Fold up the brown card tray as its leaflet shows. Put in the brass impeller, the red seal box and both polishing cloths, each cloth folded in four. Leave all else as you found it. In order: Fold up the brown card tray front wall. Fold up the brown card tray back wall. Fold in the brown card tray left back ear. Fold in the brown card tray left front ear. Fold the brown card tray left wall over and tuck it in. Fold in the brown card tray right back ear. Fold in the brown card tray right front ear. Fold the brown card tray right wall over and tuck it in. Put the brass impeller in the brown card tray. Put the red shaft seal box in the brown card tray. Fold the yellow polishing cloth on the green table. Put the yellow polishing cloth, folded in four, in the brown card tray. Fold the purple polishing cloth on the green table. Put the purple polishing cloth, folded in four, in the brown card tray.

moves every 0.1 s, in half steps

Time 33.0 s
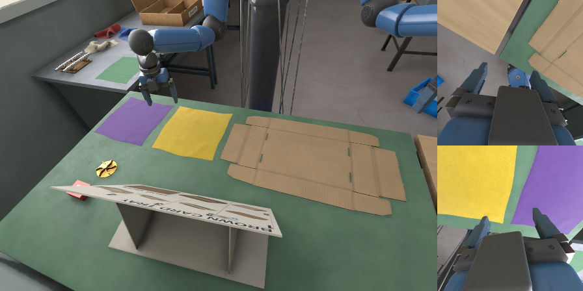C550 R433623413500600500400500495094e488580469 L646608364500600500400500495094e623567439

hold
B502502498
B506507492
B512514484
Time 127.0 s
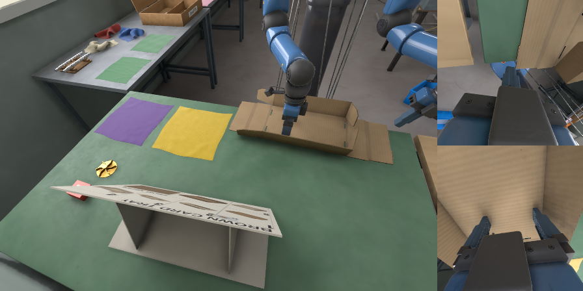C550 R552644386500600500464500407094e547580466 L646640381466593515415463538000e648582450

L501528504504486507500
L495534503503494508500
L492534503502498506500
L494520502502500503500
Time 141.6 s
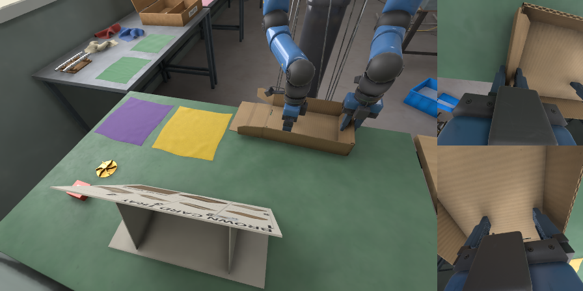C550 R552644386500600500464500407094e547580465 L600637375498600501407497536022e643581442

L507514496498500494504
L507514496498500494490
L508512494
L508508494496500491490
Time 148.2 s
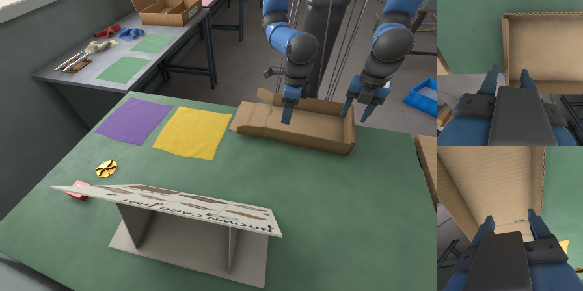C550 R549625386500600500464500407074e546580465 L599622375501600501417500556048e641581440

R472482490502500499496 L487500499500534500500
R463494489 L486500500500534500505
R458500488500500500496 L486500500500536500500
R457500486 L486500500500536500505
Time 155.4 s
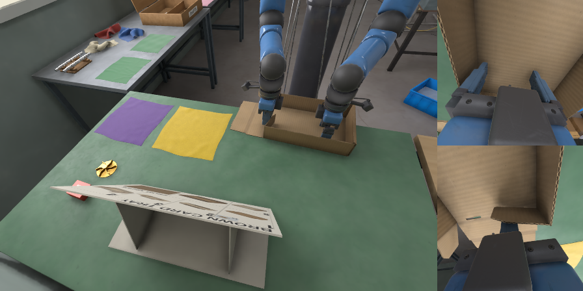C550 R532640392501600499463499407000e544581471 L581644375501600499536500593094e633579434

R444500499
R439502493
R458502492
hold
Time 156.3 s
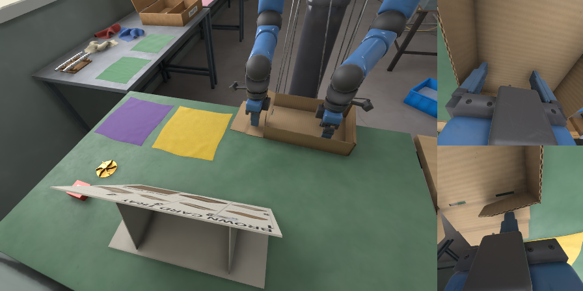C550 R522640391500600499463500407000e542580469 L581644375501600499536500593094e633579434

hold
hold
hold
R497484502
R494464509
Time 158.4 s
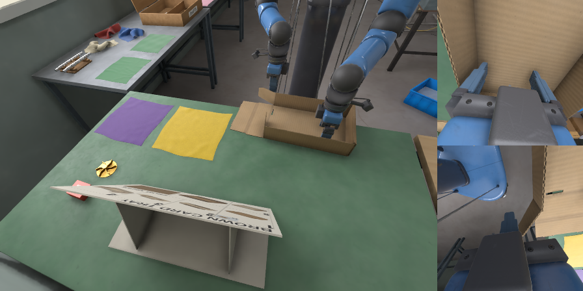C550 R546637438500600500463500407000e546576517 L581644375501600499536500593094e633579434

R498526497
hold
hold
hold
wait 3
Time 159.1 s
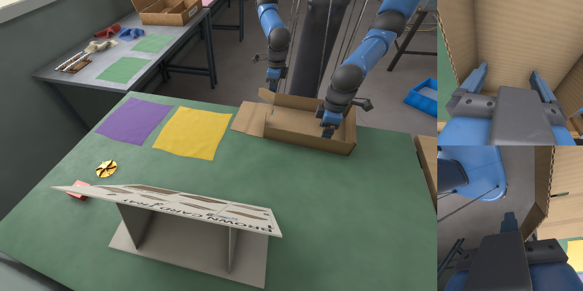C550 R546640438500600500463500407000e546576517 L581644375501600499536500593094e633579434

hold
R483500497
R468500495
R461500488
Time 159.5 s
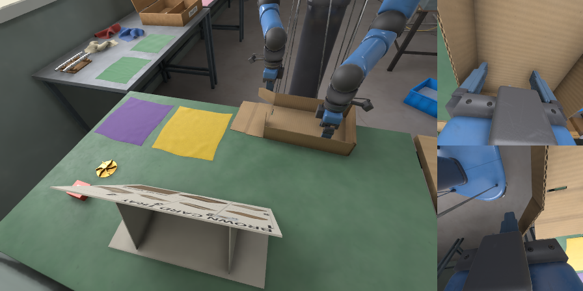C550 R542640437500600500463500407000e548576517 L581644375501600499536500593094e633579434

R459502482
R460502474
R464502469
R469500465
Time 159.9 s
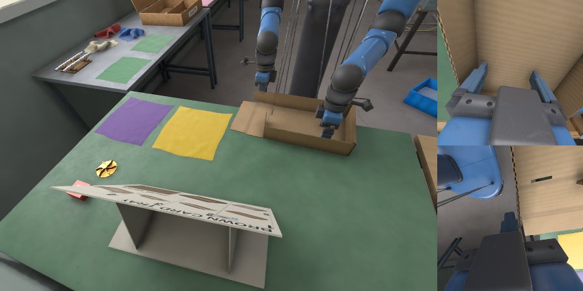C550 R534640432501600500463500407000e551578510 L581644375501600499536500593094e633579434

R476500465
R481502462
R485502457
R491500451
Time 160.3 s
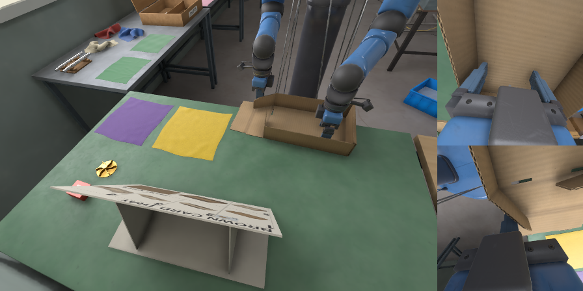C550 R531640424500600500463500407000e550580502 L581644375501600499536500593094e633579434

R499500445
R512502443
R524502445
R531502453
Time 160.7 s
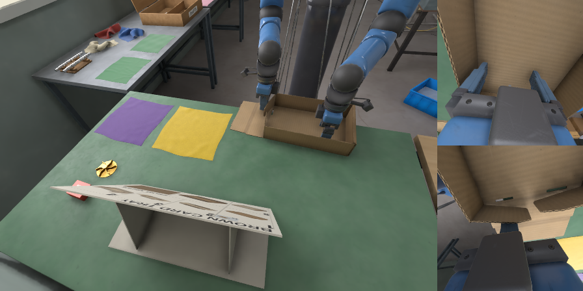C550 R534640412500600500463500407000e547582492 L581644375501600499536500593094e633579434

R535502462
R536502471
R538504477
R539504483
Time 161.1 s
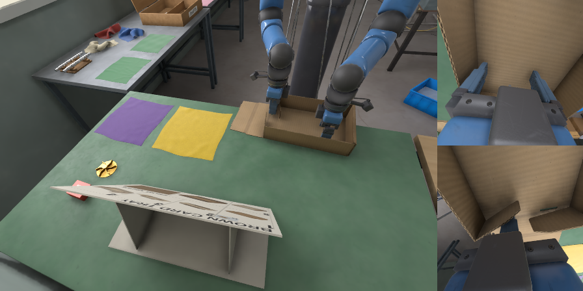C550 R543641407500600500463500407000e546582487 L581644375501600499536500593094e633579434

R539504490
R538504496
R537504501
R533504506
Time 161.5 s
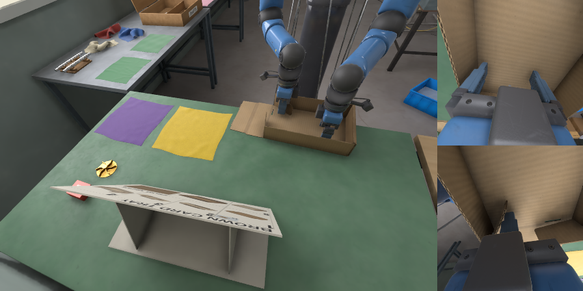C550 R552641407500600500463500407000e546582486 L581644375501600499536500593094e633579434

R527502508
R518502509
R512502507
hold
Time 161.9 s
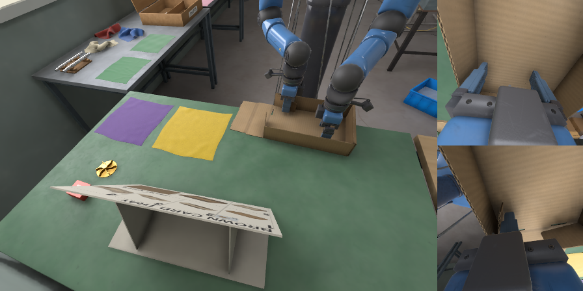C550 R555641410500600500463500407000e545582488 L581644375501600499536500593094e633579434

R498502497
R485502488
R472500483
R460500484
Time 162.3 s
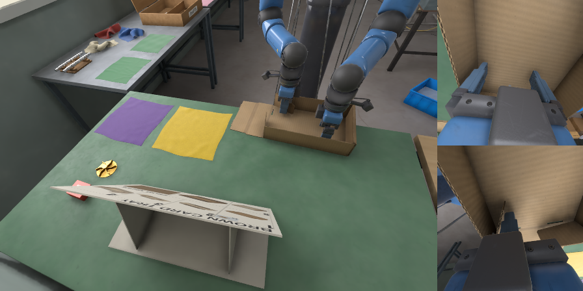C550 R552641407500600500463500407000e546582487 L581644375501600499536500593094e633579434

R451500488
R449498496
R450498505
R453498512
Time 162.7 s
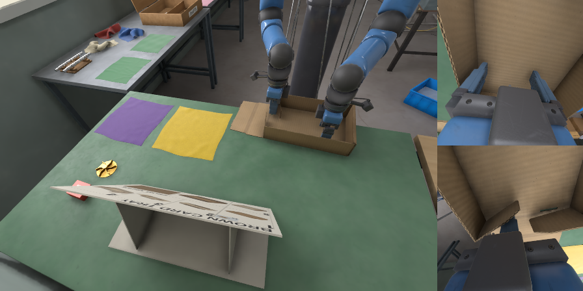C550 R541641408501600500463500407000e546582487 L581644375501600499536500593094e633579434

R457498522
R459500535
R460502541
R473502528
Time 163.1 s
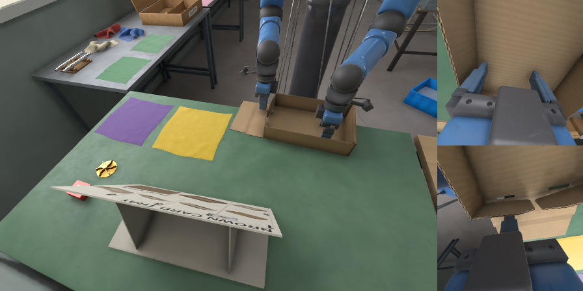C550 R532640416501600500463500407000e547581493 L581644375501600499536500593094e633579434

hold
hold
hold
hold
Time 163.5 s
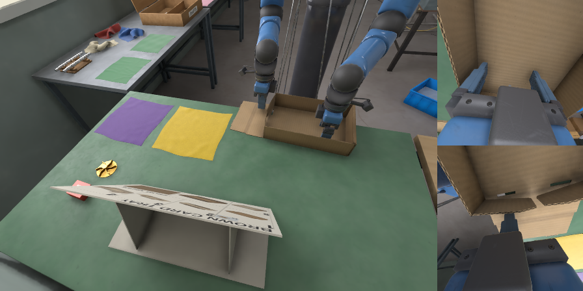C550 R532640416500600500463500407000e548581494 L581644375501600499536500593094e633579434

R491500504501514497500
R482496510500528493500
R479496512502534492500
R480496513502536492500
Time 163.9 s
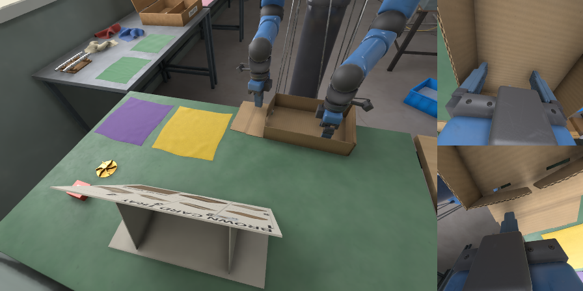C550 R529639418505600500445502417000e549581495 L581644375501600499536500593094e633579434

R480496513502536492500
R481496511502534492500
R481496511502534492500
R481496511502534492500
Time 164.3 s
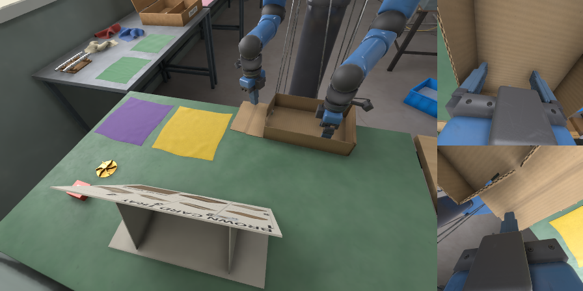C550 R525638422511599498425507434000e550581495 L581644375501600499536500593094e633579434

R479494512502534492500
R479494512500534493500
R481496511502534492500
R481498511502534492500
